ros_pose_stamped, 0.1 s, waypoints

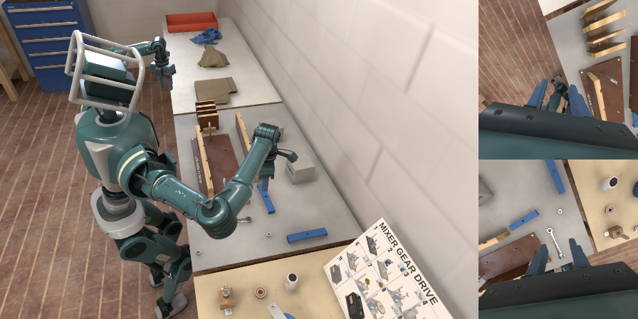R 379 -395 293, 0 -1 -100, -57 -82 1, 42. L 381 397 293, 1 1 -100, 56 -83 0, 42. Base. Camera -108 -936 1065, 42 60 -68, 82 -57 1
right_pose: {position: {x: 0.3788, y: -0.3947, z: 0.2926}, orientation: {x: 0.955, y: -0.296, z: 0.003, w: 0.005}}
right_gripper: {position: 0.0418}
left_pose: {position: {x: 0.3811, y: 0.3975, z: 0.2927}, orientation: {x: -0.956, y: -0.294, z: -0.005, w: 0.001}}
left_gripper: {position: 0.0416}
base: {forward: 0.0000, left: 0.0000, turn_left: 0.000}

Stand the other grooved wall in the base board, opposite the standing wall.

right_pose: {position: {x: 0.3788, y: -0.3948, z: 0.2925}, orientation: {x: 0.955, y: -0.296, z: 0.003, w: 0.004}}
left_pose: {position: {x: 0.3810, y: 0.3961, z: 0.2934}, orientation: {x: -0.956, y: -0.294, z: -0.005, w: 0.002}}
base: {forward: 0.0274, left: -0.0401, turn_left: -0.200}
